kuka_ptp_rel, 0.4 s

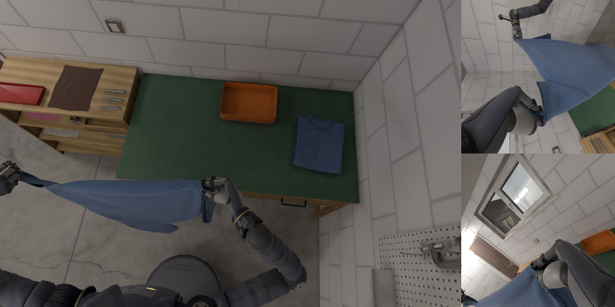R joints 70 65 -12 118 98 -65 96, 439 -206 1561, 16 97 -18, 99 -17 0, 0, tips 11 45 122, 21 46 124, 3 51 127, -13 47 122, -27 49 110. L joints 139 69 -78 90 -59 90 119, 435 341 1572, 71 7 -71, -9 100 0, 0, tips 16 -43 124, 22 -53 127, 4 -47 125, -13 -47 121, -27 -49 110. Torso joints 851. Base. Camera 238 -303 2361, 36 2 -93, 7 -100 0

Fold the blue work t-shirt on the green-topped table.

R: PTP_REL {A1 0.00, A2 -0.18, A3 -0.20, A4 -0.21, A5 -0.15, A6 0.01, A7 -0.16}
R: GRIP(0.3)
L: PTP_REL {A1 -0.17, A2 -0.12, A3 -0.10, A4 -0.18, A5 -0.06, A6 -0.12, A7 -0.16}
SET_base({forward 0.5, left 0.0, turn_left -0.01})
